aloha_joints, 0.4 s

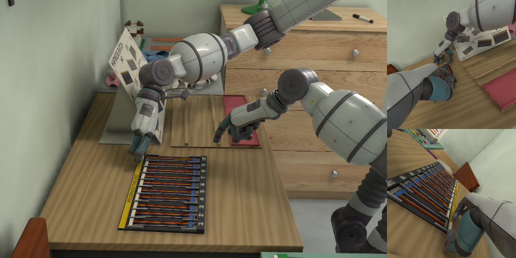R joints 58 29 -63 77 79 -46 -58, 733 -25 9, 21 5 -98, 12 99 8, 16, tips 24 33 133, 26 84 135, 9 55 93. L joints 6 19 -32 131 1 -77 42, 434 6 76, -2 -25 -97, -100 4 1, 0, tips 44 -96 117, 40 -136 150, 7 -50 81. Torso joints 542. Base. Camera 594 1237 697, -1 -91 -42, -100 0 3
[0.108, 0.339, -0.561, 2.290, 0.023, -1.352, 0.732, 0.00, 0.044, -0.096, 0.117, 0.040, -0.136, 0.150, 0.007, -0.050, 0.081, 1.009, 0.507, -1.102, 1.340, 1.372, -0.811, -1.009, 0.14, 0.024, 0.033, 0.133, 0.026, 0.084, 0.135, 0.009, 0.055, 0.093, 0.542, 0.000, 0.000, 0.000]

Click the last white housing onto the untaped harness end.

[0.108, 0.339, -0.561, 2.290, 0.023, -1.352, 0.732, 0.00, 0.044, -0.096, 0.117, 0.040, -0.136, 0.149, 0.007, -0.050, 0.080, 1.008, 0.503, -1.103, 1.338, 1.369, -0.810, -1.007, 0.14, 0.025, 0.033, 0.134, 0.026, 0.084, 0.135, 0.009, 0.055, 0.093, 0.542, 0.000, 0.000, 0.000]
